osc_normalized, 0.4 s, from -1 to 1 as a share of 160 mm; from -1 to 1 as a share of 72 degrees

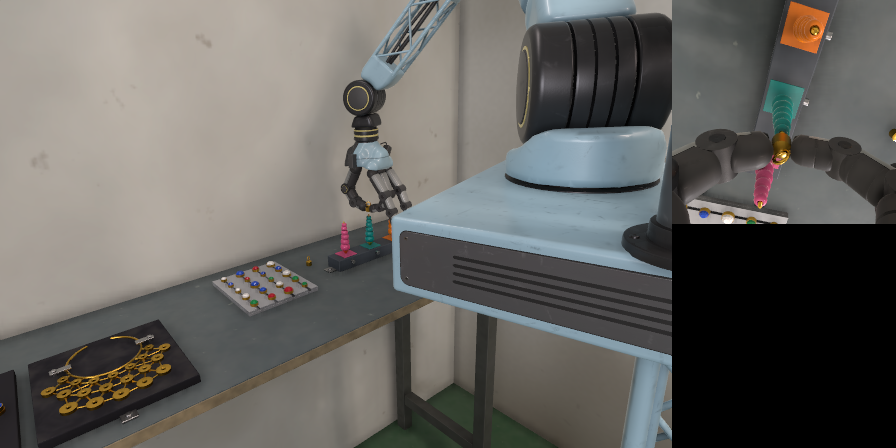R 589 -308 128, 1 0 -100, -100 4 -1, 11, tips 0 -20 158, 30 98 175, 0 14 160, -30 98 175. Base. Camera -55 582 457, 62 -72 -31, -77 -63 -7

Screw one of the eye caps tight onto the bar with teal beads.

[-0.003, 0.001, -0.049, 0.000, 0.000, 0.000, 1.00, 0.000, 0.000, 0.000, 0.000, 0.048, -0.024, 0.000, 0.007, 0.001, 0.000, 0.048, -0.025, 0.000, 0.000, 0.000]
